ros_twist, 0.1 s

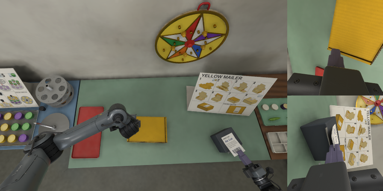R 197 -544 90, 89 39 -21, 20 9 98, 0. L 364 62 148, 31 0 -95, -95 0 -31, 0. Base. Head 0 69. Camera 216 0 937, 36 0 -93, 0 -100 0

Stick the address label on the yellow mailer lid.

right_twist: {linear: {x: -0.001, y: 0.001, z: 0.137}, angular: {x: 0.00, y: 0.00, z: 0.00}}
right_gripper: {position: 0.000}
left_twist: {linear: {x: 0.000, y: 0.000, z: 0.000}, angular: {x: 0.00, y: 0.00, z: 0.00}}
left_gripper: {position: 0.000}
cmd_vel: {linear: {x: 0.000, y: 0.000}, angular: {z: 0.00}}
head: {pan: 0.00, tilt: 0.00}
